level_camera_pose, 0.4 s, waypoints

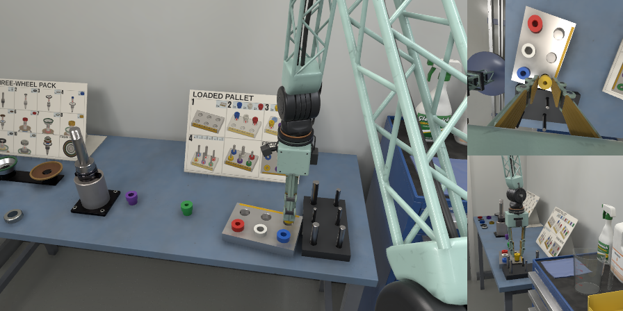R 147 730 793, 1 100 0, 17 0 99, 37. Base. Camera 816, -1 56 83, 100 2 0
R537682448501600500517500599037 B500500500

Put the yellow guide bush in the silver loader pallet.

R537684448500600500517500598029
